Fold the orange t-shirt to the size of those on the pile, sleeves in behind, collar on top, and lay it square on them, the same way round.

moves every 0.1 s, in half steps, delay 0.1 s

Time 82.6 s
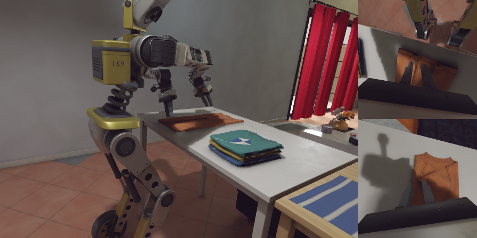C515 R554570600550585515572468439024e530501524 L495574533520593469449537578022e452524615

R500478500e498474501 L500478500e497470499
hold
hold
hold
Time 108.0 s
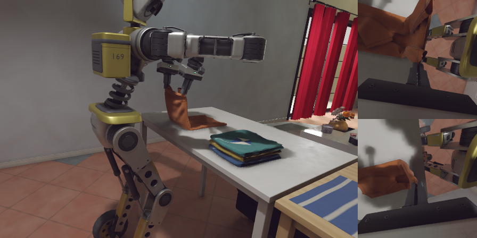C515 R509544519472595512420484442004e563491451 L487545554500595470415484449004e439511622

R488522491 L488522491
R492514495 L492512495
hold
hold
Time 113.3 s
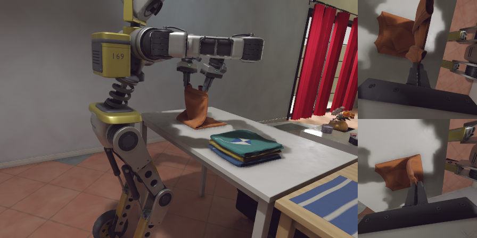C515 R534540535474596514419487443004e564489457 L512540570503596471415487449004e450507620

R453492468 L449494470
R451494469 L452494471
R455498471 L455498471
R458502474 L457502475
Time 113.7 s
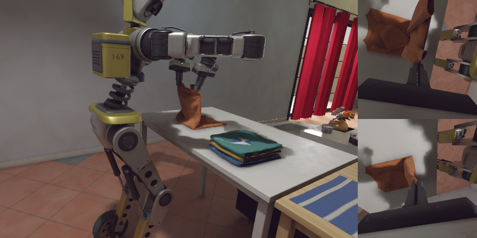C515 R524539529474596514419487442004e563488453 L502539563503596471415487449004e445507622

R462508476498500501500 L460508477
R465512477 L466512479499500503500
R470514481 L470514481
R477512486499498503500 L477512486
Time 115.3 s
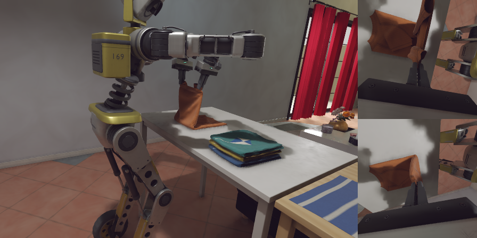C515 R532539534474596513419487442004e564488456 L510539568502596471415486448004e450507620

R542526526 L539528526
R539528526 L539528526
R538530524 L538530524
R534532521500500500500 L535532523500500500500
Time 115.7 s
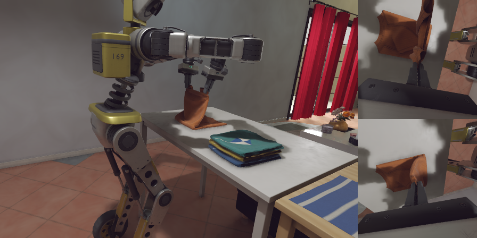C515 R541545539474596513419486442004e564491460 L518545574502596471415486448004e453509618

R534534521 L533534520498500501500
R531538521499500503500 L533536520498500501500
R531538521 L530540519498502501500
R530538519499500503500 L530540519499502503500
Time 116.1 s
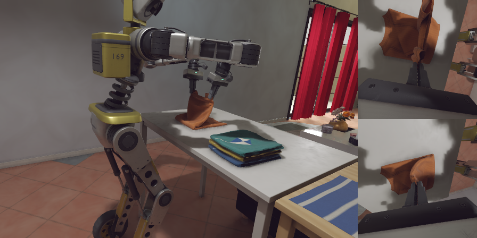C515 R548553544473595513420485442004e564496465 L526553578501595470415485449004e457511616

R529538517498500501500 L529538517499500503500
R526538517498498501500 L526536517498500501500
R526536517498498501500 L524536516498500501500
R523534514498500504500 L524534516499500503500
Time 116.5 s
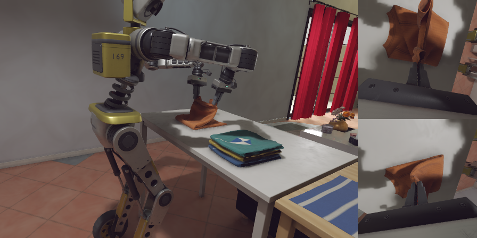C515 R554561548471595511421483442004e563500470 L532561582499595469415482450004e461513612

R522532513 L523532514499502503500
R520532514498500501500 L522532513498502501500
R519530512498498501500 L519530512498500501500
R518528510499498503500 L516528511499500503500
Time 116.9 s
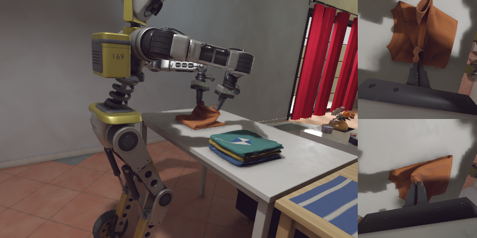C515 R558568550469595510421480442004e561503475 L536569585497594467415480451004e466515609

R515524510499500503500 L515524510499502503500
R512520509498500501500 L513520506
L508512505498500501500
R501504502
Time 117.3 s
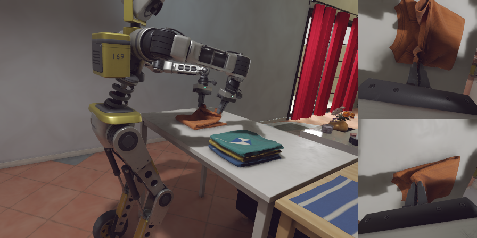C515 R561573552468594509422478442004e560506479 L539573586495594467415478452004e470516605

hold
hold
hold
hold
R507506503 L507506503
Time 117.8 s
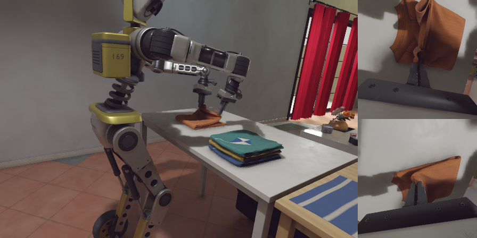C515 R561573552468594509422479442004e560506479 L539573586495594466415478452004e470516605

R511514507 L511512507
R512520509499500503500 L518518510
R515520510 L521522511
R518522510 L519524512
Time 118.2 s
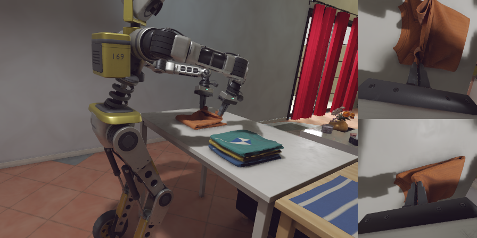C515 R564576554467594509422477442004e558508483 L542577588495594466415478452004e474516602

R516524511 L519524512501500502500
R516524511 L518524510
R515522510 L517522508498500501500
R511520507 L514520508
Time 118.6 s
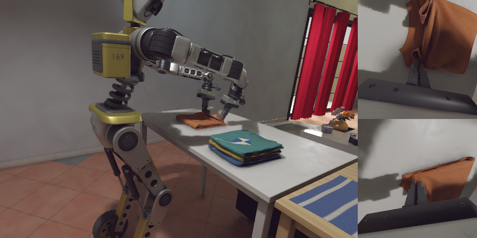C515 R567581556466594509422477442004e556511489 L546582591494594466416477452004e481516594

R508516505498498501500 L510514505
R504508502 L504508502
L501502502
hold
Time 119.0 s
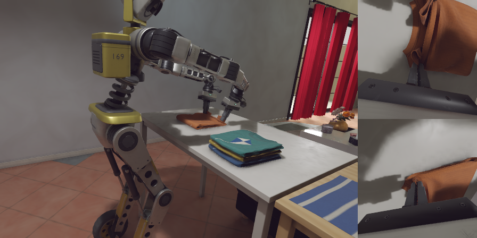C515 R568583557466594508423476441004e554512492 L547584591494594466416477452004e484515590

hold
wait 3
R504500502501502497500 L501500502502500499500
R505500504502502496518 L504500502502500496518
R508500505504502495500 L508500505504498495500
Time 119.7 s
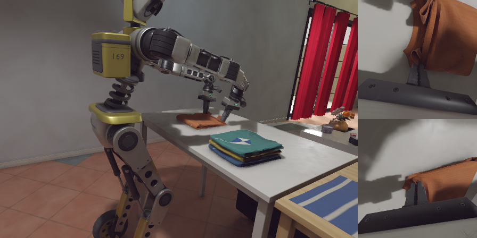C515 R569583557467594509422478442016e554511491 L548584592495594467415478452004e483515591

R510498508506502494500 L511500507503498493500
R512498509505502492500 L514498508505498492500
R516500511505502492500 L516498511505498492500
R519500512506502491500 L517500513506496491500
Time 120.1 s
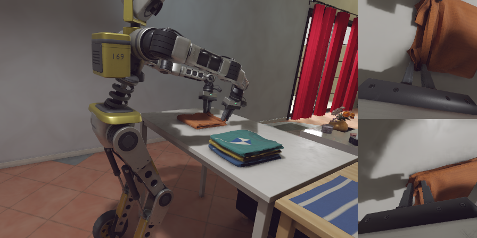C515 R571583559472595513420484442022e555511490 L551583594500595470415484450022e483515592

R519500512507504489500 L519500512507496489500
R518498510505504490500 L519500512505498490500
R516498511505502492506 L518498510505498492506
R513492511504502495500 L514490508504498495500
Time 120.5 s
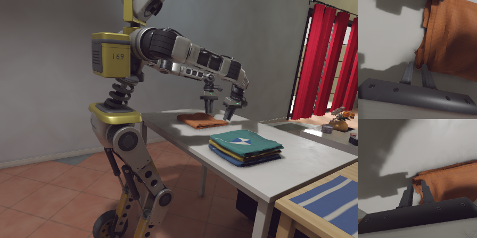C515 R575583561480596517418493444024e555510490 L555583596508596474416492447028e482515593

R509482506502502496516 L507482503502498496512
R499476498499500503500 L493478497498500501500
R488478491495496508512 L483478492495504508512
R481484488493496511500 L480484486493504511500
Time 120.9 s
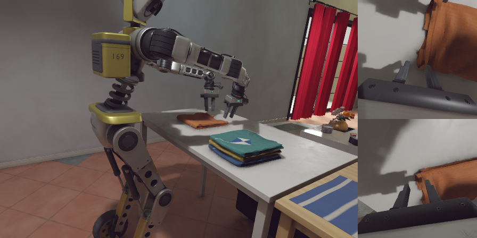C515 R575579561478596517418491443052e556508490 L554579596507596474415491448052e481513595

R480492486493496511500 L476492484493502511500
R486496492 L484496489495502508500
hold
hold
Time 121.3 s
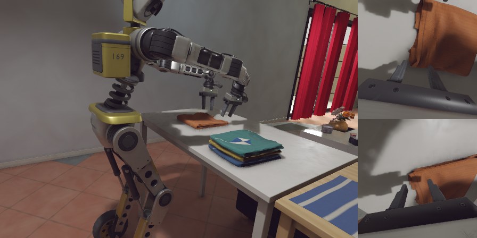C515 R572577560473595513420485442052e556508489 L551578593501595470415485449052e480513596

hold
R500502500496506500500 L500502500501494502500
R499504498494514501500 L498502501500486504500
R501504497494520501500 L497504502501480506500
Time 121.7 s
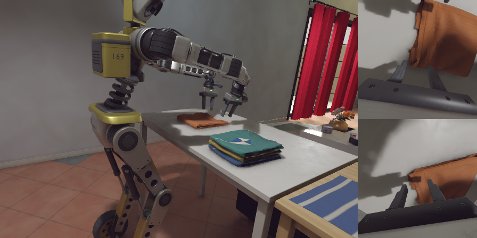C515 R572578560473596512417484447052e556508490 L551578593501596470418484445052e480513596

R502504496492522502497 L496504500502476508497
R501504497491524501500 L497504499502476508500
R501504497491526501500 L498504501502474508500
R503504498491528501500 L497504502502472511500
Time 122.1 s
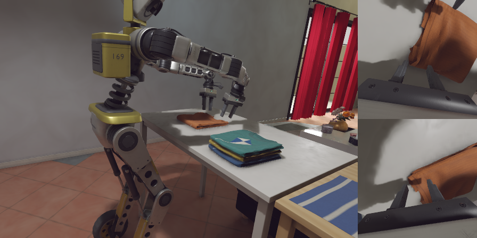C515 R572579559475596511409480464049e556508490 L550579594501596472431480431049e480514597

R502504499490528503500 L496504500502474511500
R499504498492526502500 L497504499502476508500
R501504497491522501500 L497504499502476508500
R502504496491520501500 L497502499502480508500
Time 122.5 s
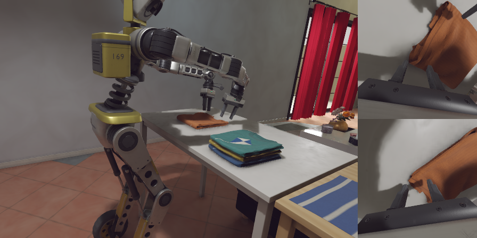C515 R573579558475596509404477484049e555508491 L549580594499596474447477418049e480514596

R502502499494516501500 L498502501501484506500
hold
R498500501500502500500 L500500500
L501500497500500500500
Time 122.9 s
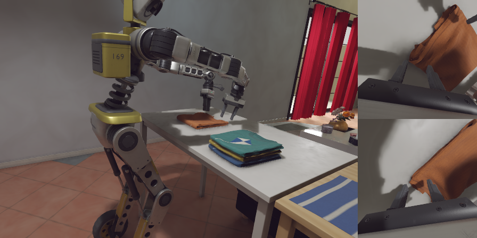C515 R573580558475596509403476492049e555508491 L549580594498597474454476414049e480514596

hold
L500500500
R500502500 L498502501
R499510498 L498510501
R496518498 L497518499
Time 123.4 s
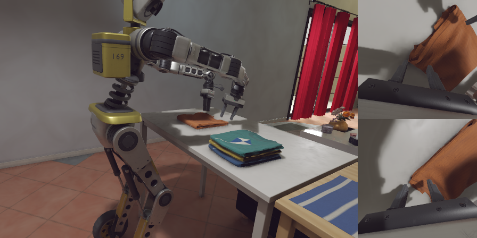C515 R573580558475597509403476492049e555509491 L549580594498597474454476414049e480514596

R496522498 L498522497
R497522499 L498522497
R497520499 L499520498
R497518499 L497516499
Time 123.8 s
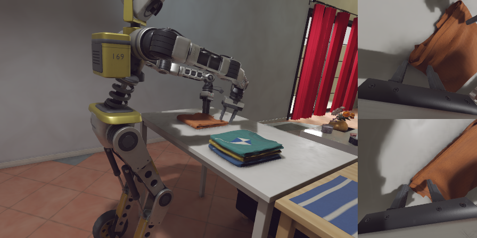C515 R572585558475596509403476492049e554511492 L548585593498597474454476414049e480516594

R497514499 L499512498500500500497
R497510499500500500497 L499510498500500500508
R499506498500500500496 L499508498
R500504500
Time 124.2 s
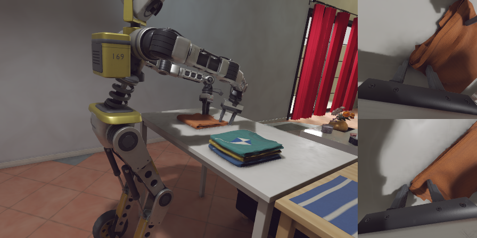C515 R571588558475596509403476492045e554512492 L548587593498597474454476414047e480517594

R500502500500500500503 L500502500
hold
R500504500 L499504498
R496504500500500500492 L497504495500500500493
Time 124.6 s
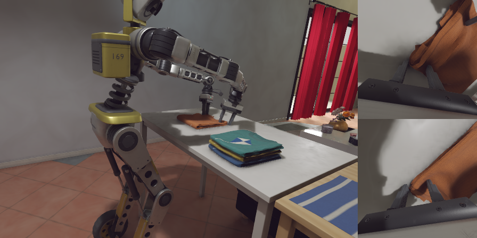C515 R571588558475596509403476492048e554512492 L548588593498597474454476414047e480517594

R493504500 L496504493
R490506499500500500490e504496500 L495506491498500501490
R493504500 L496504493498500501494
R493502500501500502496 L496504493500500500497
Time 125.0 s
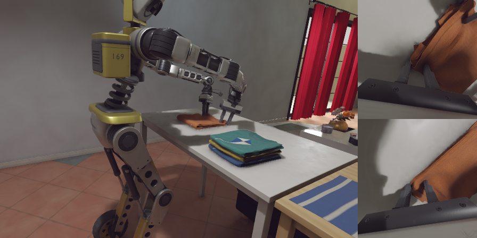C515 R570588558476597509403477492033e554511491 L547588592498597474454476414033e479518595

R493502500 L496504493
R493502500500500500493 L497504490498500501490
R492502498 L498502492
R495500499498500501494 L497500495500500500496
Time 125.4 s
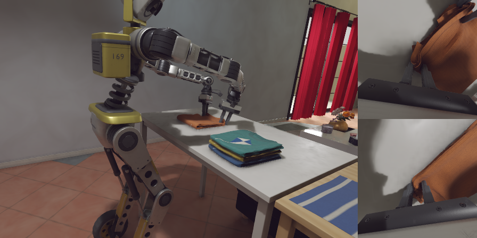C515 R568588558476597509403476492022e555511490 L547588590498597474454476414021e478519596

R493500500 L497500495
R496500500500500500500 L497500495
R497500499
hold
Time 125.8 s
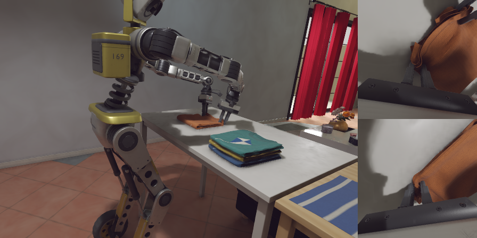C515 R567588557475596509403476492017e555511489 L546588589498597474454476414017e477519597

R500502500
R500502500500500500492 L500500500500500500492
R500502500500500500492 L500500500500500500492
R500502500500500500495 L500502500500500500492
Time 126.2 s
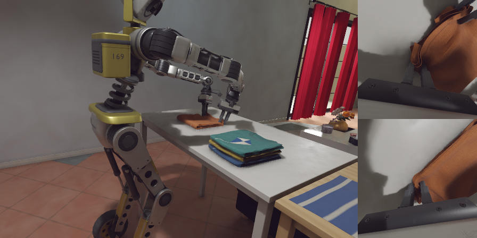C515 R567588557475596509403476492009e555511489 L546588589498597474454476414009e477519597

R500502500500500500495 L501502502500500500495
L501502502500500500495
hold
hold
hold
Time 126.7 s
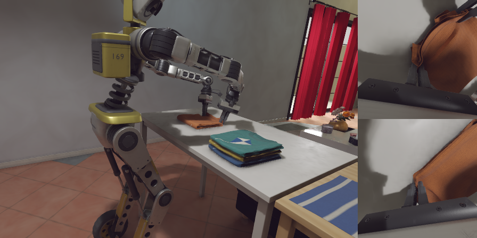C515 R567588557475596509403476492006e555511489 L546588589498597474454476415006e477519597

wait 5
R501494497501498497500 L498494501502502499500
R499484498 L498486501501504497500
R499474498503496498500 L500476500500504496500
R497470499505494497500 L499470498501504495500
